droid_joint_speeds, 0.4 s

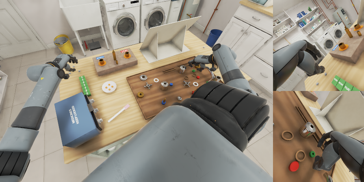R joints -23 50 42 70 83 -59 -63, 280 -767 38, 8 -16 -98, 100 6 7, 17, tips 17 23 108, 26 70 109, 6 44 75, -13 40 67. L joints 51 14 -42 65 48 -29 -5, 745 -79 147, 33 -33 -89, -62 63 -47, 32, tips 17 -23 124, 26 -71 125, 6 -71 124, -15 -71 121. Torso joints 771. Base. Head -40 57. Camera 105 -46 633, 42 -36 -83, -65 -76 0

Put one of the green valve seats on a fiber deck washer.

[0.04, -0.04, -0.03, -0.08, 0.00, 0.04, -0.09, 0.82, 0.000, 0.000, 0.000, 0.000, 0.000, 0.000, 0.000, 0.000, 0.000, 0.000, 0.000, 0.000, 0.01, -0.01, 0.00, -0.02, 0.01, 0.00, -0.01, 0.67, 0.000, 0.000, 0.000, 0.000, 0.000, 0.000, 0.000, 0.000, 0.000, 0.000, 0.000, 0.000, 0.000, 0.000, 0.000, 0.000, 0.00, 0.00]
